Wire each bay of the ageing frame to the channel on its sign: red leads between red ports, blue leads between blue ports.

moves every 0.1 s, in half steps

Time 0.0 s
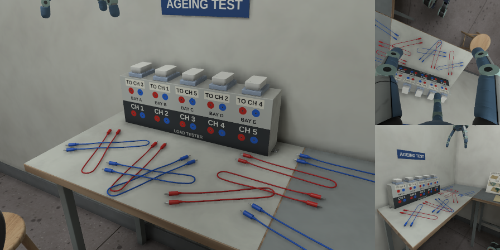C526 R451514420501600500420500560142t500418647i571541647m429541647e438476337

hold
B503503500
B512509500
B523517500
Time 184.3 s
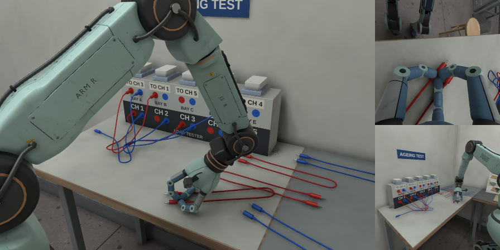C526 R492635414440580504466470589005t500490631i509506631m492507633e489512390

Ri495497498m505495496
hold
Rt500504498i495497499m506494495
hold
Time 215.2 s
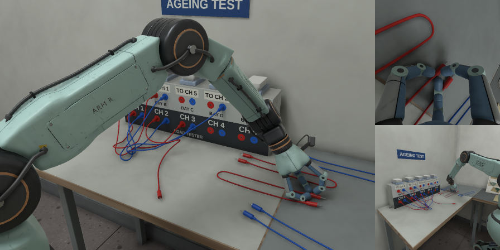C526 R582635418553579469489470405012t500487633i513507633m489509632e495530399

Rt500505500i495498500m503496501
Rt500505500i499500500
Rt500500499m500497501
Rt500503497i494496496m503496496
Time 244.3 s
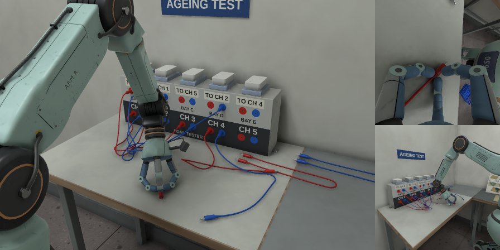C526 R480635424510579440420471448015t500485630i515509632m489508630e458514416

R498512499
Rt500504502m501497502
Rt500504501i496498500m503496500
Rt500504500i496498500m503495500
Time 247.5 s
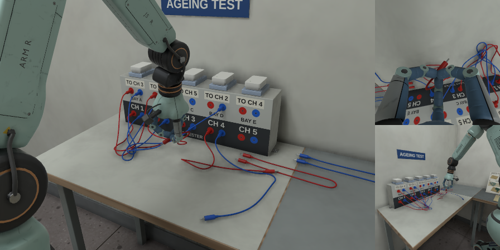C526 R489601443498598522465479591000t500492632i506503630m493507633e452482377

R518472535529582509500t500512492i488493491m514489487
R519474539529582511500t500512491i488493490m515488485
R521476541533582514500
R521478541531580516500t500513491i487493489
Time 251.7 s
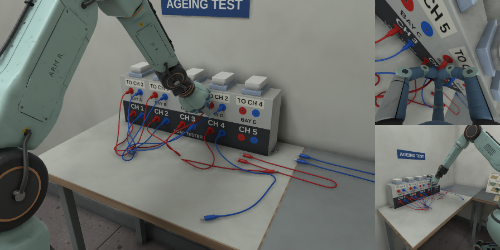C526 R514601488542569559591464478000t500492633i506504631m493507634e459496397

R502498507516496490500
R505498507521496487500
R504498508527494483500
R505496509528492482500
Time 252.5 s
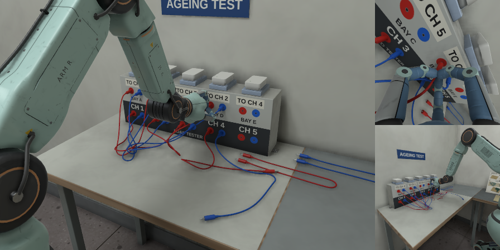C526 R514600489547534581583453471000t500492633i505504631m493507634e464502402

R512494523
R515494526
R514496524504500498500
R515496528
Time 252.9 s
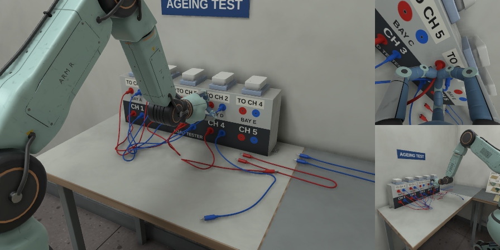C526 R515599490547531583583453470001t500491632i505503630m492507633e465504403

R519496531
R519496531
hold
R518496528
hold
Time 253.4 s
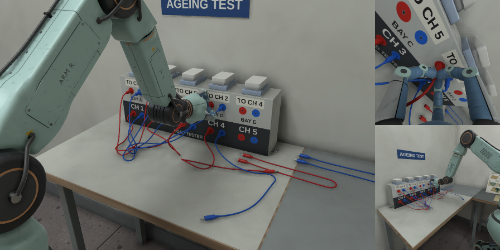C526 R515599491547531583583453470001t500491632i505503629m492506633e465504404

hold
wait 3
R513496519
R510496510
R503496503
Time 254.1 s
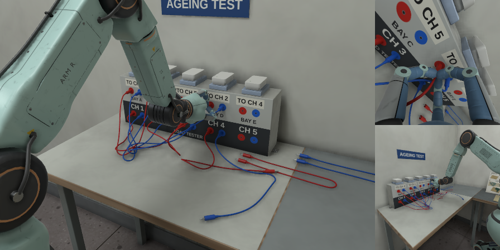C526 R515599491547530583583453470001t500491632i505503630m492506634e465504404

R499496494
hold
R500498497
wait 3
Rt500515488i486491486m519487480
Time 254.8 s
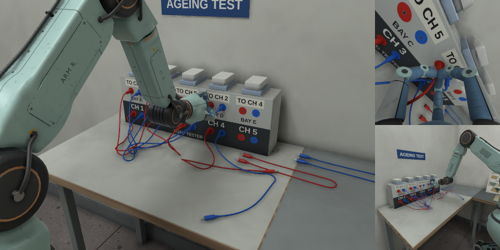C526 R515599490547529583583453470000t500492633i505503631m492507634e465503403

R500500500t500505493i495497493m509493489
Rt500494499i507503500m497500497
R497496495t500495500i507504502m496500499
R486486473t500487502i513507503m488505500
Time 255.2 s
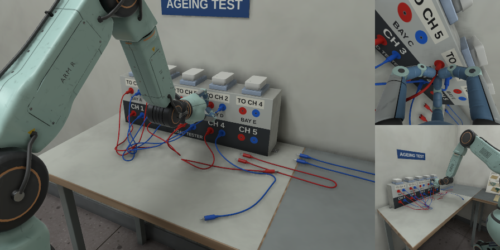C526 R515599490547529583583453470006t500488632i509505630m490506632e465503403

R474476450497498497500t500490501m488506501
R466470431488496493500t500494500m493504500
R464468421475494487500m498501500
R474476416454488475500m501500500
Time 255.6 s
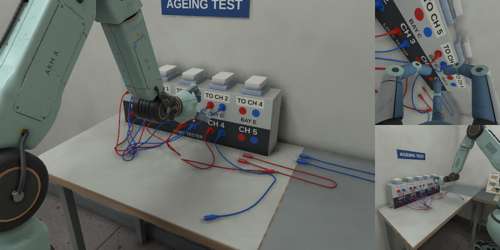C526 R507592474547537580579443480026t500479633i518510632m481511632e459493393

R488490415437480466500
R497502409427474466500
R504508407427472469500
R508512408428468474500
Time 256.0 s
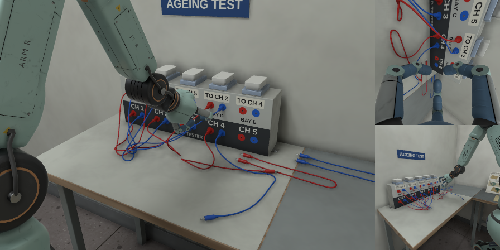C526 R507593454545563563561426529026t500479633i518510632m482511632e451482377

R511514411430466481500
R514518411431460487500
R515522406430454494500
R518520416440458500500
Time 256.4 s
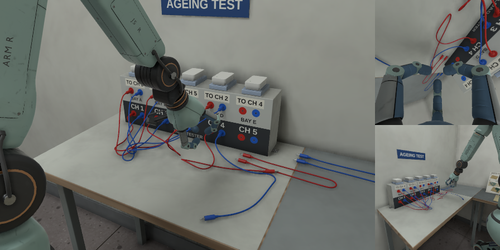C526 R508597436537583542542445572026t500479633i518510632m482511632e448478369

R518518432455464507500
R515516445463468511500
R513518446465470510500
R516526433461460519500
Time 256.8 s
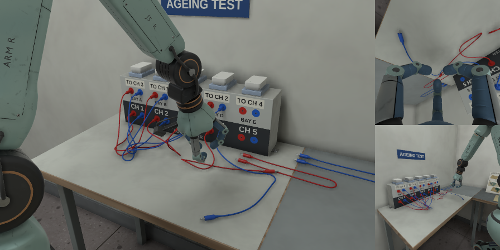C526 R511601422524594523522472593026t500479633i518510632m482511632e451479369

R521532418456446531500
R525538414461438543500
R524544418471438554500
R521548427483438561500
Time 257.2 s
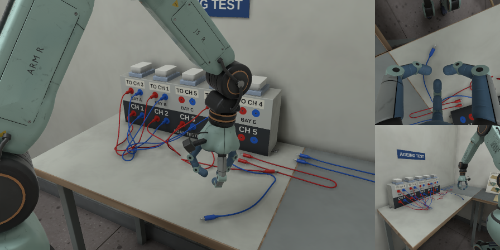C526 R515611401483598497478499597026t500479633i518510632m482511632e467486375

R520550438496442564500
R514550455507448560500
R506548474514454556500
R498548493514466543500
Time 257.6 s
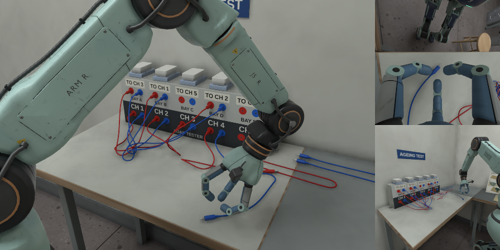C526 R516621393445583489448477582026t500479633i518510632m482511632e490506379

R494546508511480525500
R494530511507490511500
hold
R500500500500500500500
hold
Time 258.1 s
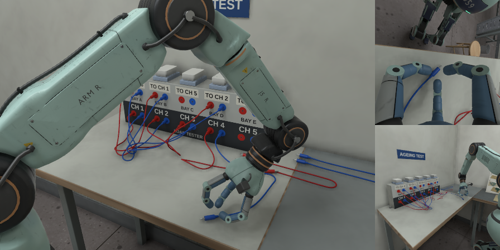C526 R515626394439578488445469577026t500479633i518510632m482511632e496514381

hold
hold
hold
R498514509500498500500t500502499i498499499m502499499
R496528517t500505497i493497496m507496496
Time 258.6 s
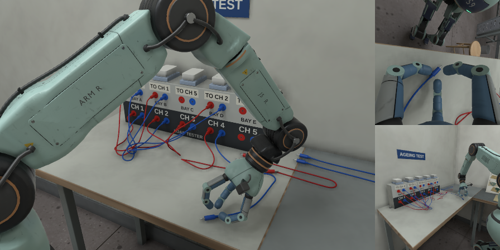C526 R515628395439578488444469577024t500480632i518510632m482510632e497515382

R495534522500498500500t500502499i497499499m503498499
R496532520501498498500t500506497i492496496m507496496
R498530512t500500501i499499500m501500500
R499528504t500504498i494497497m506497497
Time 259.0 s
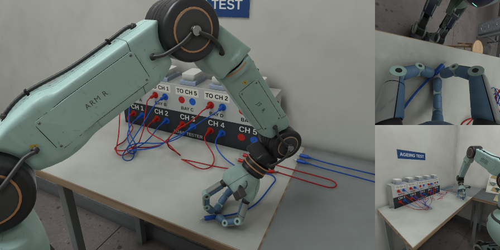C526 R514635399440579487443469576012t500484630i512507629m488507629e498520385

R500518500t500497502i504502503m496502503
R499514502t500496503
Rt500494505m493503505
Rt500501504i498499502m499499504
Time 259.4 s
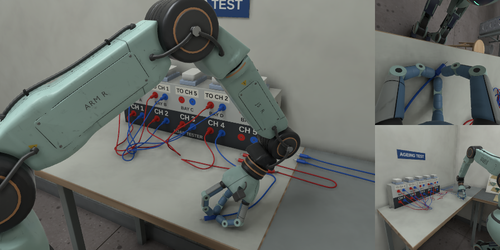C526 R515635398441580487443470577014t500485630i515509632m489508630e498520385

Rt500503503m500499503
Ri496498500m502498502
Rt500504501i495497500m503496501
Rt500504501m503496500
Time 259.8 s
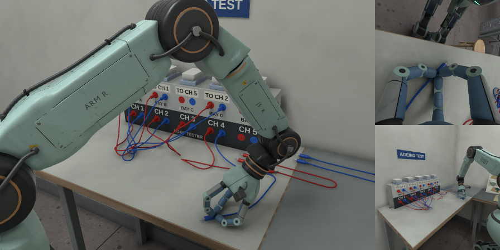C526 R515635398441580487443470577007t500489632i511506633m491507633e498520385

Rt500504501i499500500m503496500
Rt500499500m500498499
Rt500503498i494497496m504496496
Rt500503498m505495496
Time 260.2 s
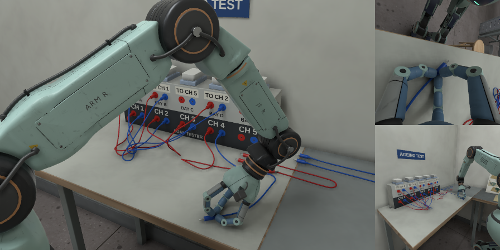C526 R515635398441580487443470577005t500490632i510506632m492506633e499520385

Rt500504498i494496497
Ri495497498m506495496
Rt500505497i495497498m506494495
hold
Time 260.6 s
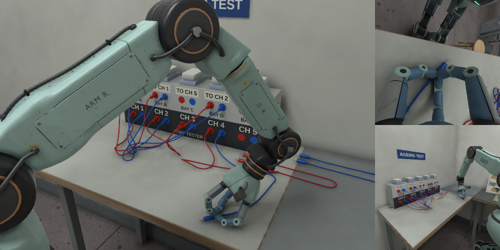C526 R515635398441580487443470577001t500490632i506503629m493506633e499520385

Rt500506497i496498498m507493494
Ri495498497m508493493
hold
Rt500507496i494497497m509492492
Rt500508495i493497496m510492491
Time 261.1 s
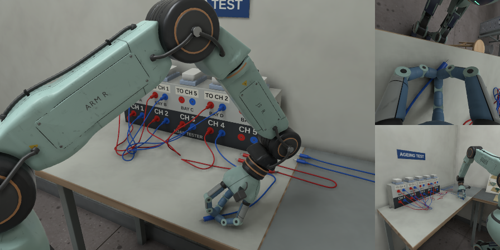C526 R515635398441580487443470577001t500491632i506503629m493506633e499520385

R496508502i492496495m511491490
R497506500
R497504500t500509494i491495494m512490489
R497502500
R499498502t500510493i490495493m514490488
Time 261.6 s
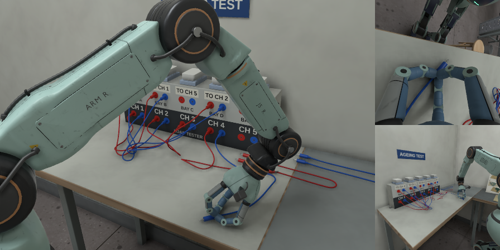C526 R515635399440579487443470577001t500491632i506503630m493506633e499520385

R499492502t500511493i489494492m514489487
R494484501t500510493i491495493m513490488
R490482502t500509494i492496494m511491489
R489480504
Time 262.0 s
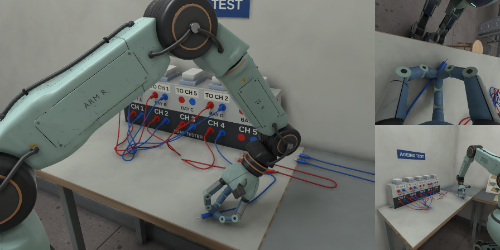C526 R514633399440579487443469576000t500491633i506503630m493506633e497518385

R480482509500502500500
R454490521500508500500
R429498535499514502500
R420500540499518502500m512490489
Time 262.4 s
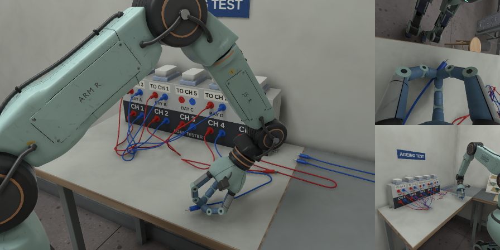C526 R504630404439579490448469580000t500491633i506503630m493506633e493513387

R417500541500520500500
R421500539500518500500t500511492i490495492m514490487
R418500539500518500500t500512492i489494491m515489486
R420500540502518501500t500512491i488493490m516488485
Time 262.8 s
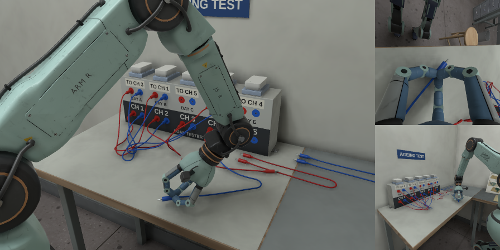C526 R486631413439579499459470586000t500491633i506503630m493507634e485507390

R421500539502518501500
R421500539500518500500t500513491i487493490
R429502535500516500500
R454512521502510501500
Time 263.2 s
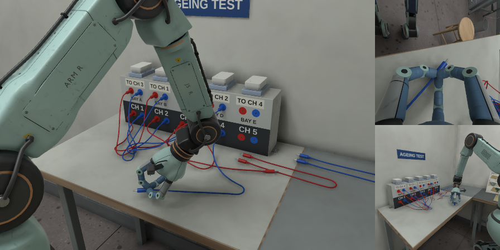C526 R469631422439579506470470591000t500491633i506503631m493507634e477503393

R480520509
R495518503t500511492i489494492m514489487
R500512500500500500500t500509493i491495493m512490489
Rt500504496i497498497m506494493
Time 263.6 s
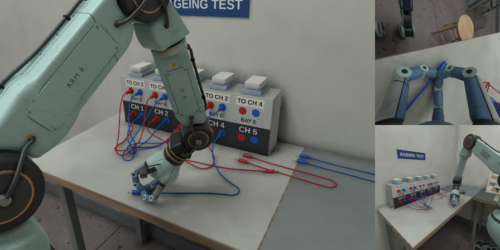C526 R467634423439579508472469591000t500491633i506503631m493507634e478505395

Rt500495499i505503500m496499497
Rt500490500i510506502m491502499
Rt500490500m490503499
hold
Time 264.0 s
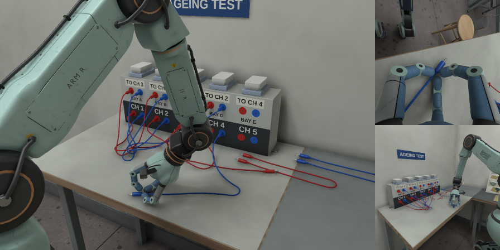C526 R467634423439579508472469591015t500483633i513507632m487507632e478505395

Rt500498500m497502500
hold
Rt500501500
hold
hold
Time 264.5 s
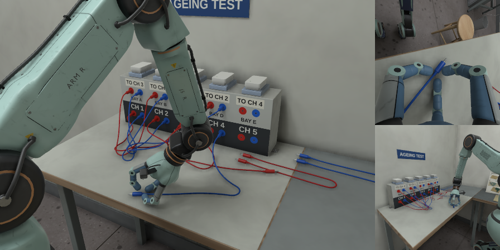C526 R467634423439579508472469591020t500481633i516509633m484509632e478505395

R502474501500508497500t500498500i503502500m498501500
R506448502499518494500
R521442507500542487500t500498500
R538448516499566479500
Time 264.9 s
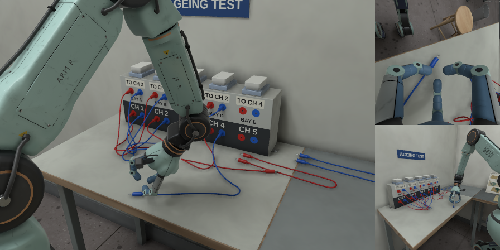C526 R469626424445582517486471595025t500480633i518510633m482510632e472497389

R558456524499578476500
R574464530501584477500
R586470535501586480500
R593474538501588483500
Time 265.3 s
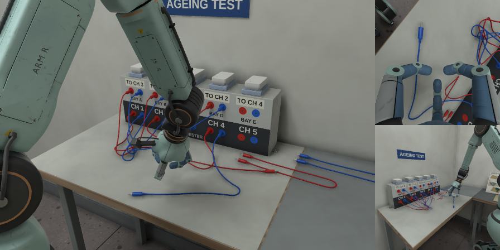C526 R483619430474588539532470590026t500479633i519511633m482510632e464487379

R598480542501586486500
R602486546503586490500
R608490548505588491500
R608494548505590494500
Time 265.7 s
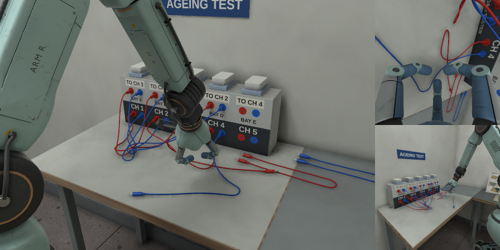C526 R509614440515588545581463545026t500479633i519511633m482510632e462487380

R604496547508586496500
R604498544511584496500
R589502537514574496500
R576502534514562496500
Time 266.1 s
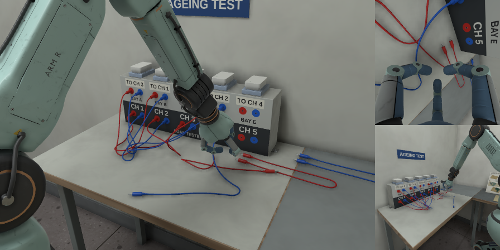C526 R528615447539585535592460494026t500479633i519511633m482510632e467493388

R571504533515560494500
R577512532518568494500
R578520528519574495500
R570528522520572498500
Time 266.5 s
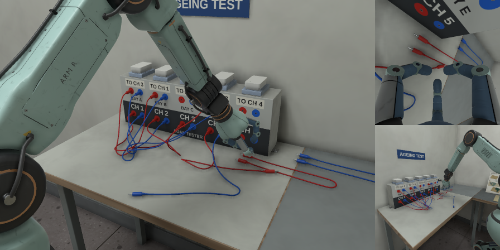C526 R547617453557580518571463440026t500479633i519511633m482510632e472503397

R554534511517562498500
R535540495511546499500
R520542488506528499500
R509526492501512498500
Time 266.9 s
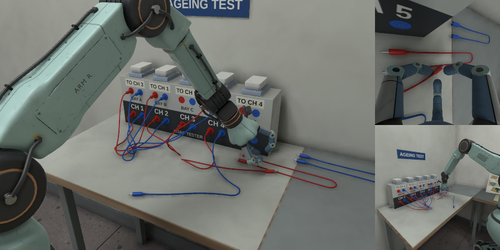C526 R556625452561579503544469416026t500479633i519511633m482510632e477514404

hold
hold
R500500500500500500500
R500500500
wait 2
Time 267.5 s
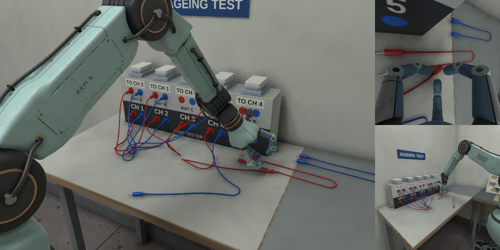C526 R556626452562579502543469415026t500479633i519511633m482510632e477514405

R505514491500502500500t500501500i499499500
R511526480500506500500t500504498i495497497m504498498
R513532477500508500500t500502500i498499500m502499500
R511530480500508500500t500504498i495497497m505497497
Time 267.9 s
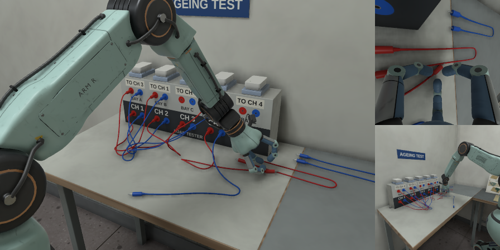C526 R558631448562579500539469413020t500482632i516509631m484509631e480517405

R507530488t500499501i501500501m499500501
R504526495t500499501i501500501m499500501
R498520499
hold
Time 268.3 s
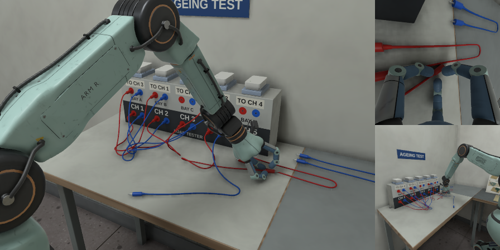C526 R559635447562579499538470412018t500483631i516509632m485509631e481520406

Rt500497502m498500502
R500516497t500503502i496498500m502498502
hold
Rt500504501i495498500m503497501
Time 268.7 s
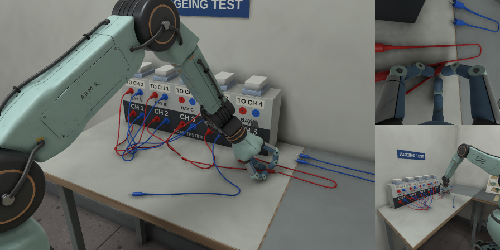C526 R559635447561579499537470412016t500484632i515508633m487510632e481520406

Rt500505500i495498500m503496500
Ri496498500m503495500
Rt500499500i496497500m503495500
Ri500499500m501497500
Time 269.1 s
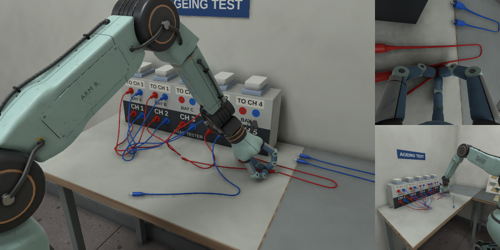C526 R559635447561579500538471412008t500487633i510506633m491507633e481520406

Rt500504497i495497496m504496496
hold
hold
hold
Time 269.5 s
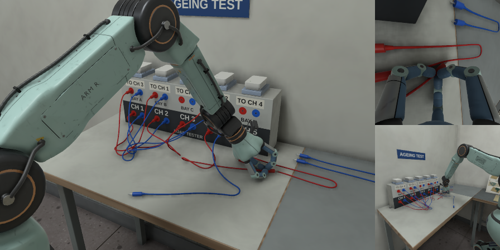C526 R559635447561579500537471412005t500487632i508504630m492506631e481520406

Rt500504499
Ri498500500
hold
R501510496
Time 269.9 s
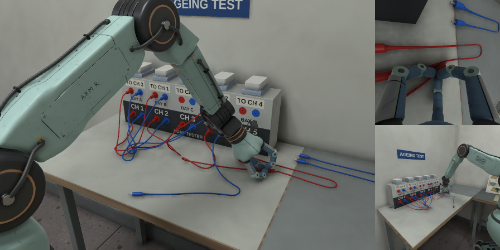C526 R559635447562579500538471412004t500487632i507503629m492506631e481520406

R501508496
R500506497
R500504497t500505497i497499499m504497497
R501494493i497498499m504496497
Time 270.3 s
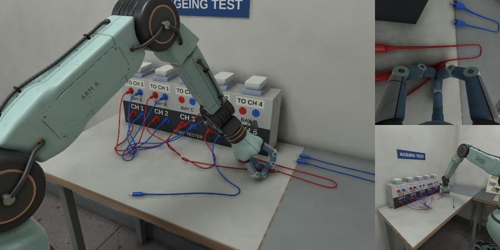C526 R559635447561579500538470412003t500488632i506504630m492506631e481520406

R499480486t500506496i496498498m505496496
R496454483i496498498m506495496
R489430485499494502500t500507496i495498497m507494495
R470414483499478504500t500506497i497499498m505495496
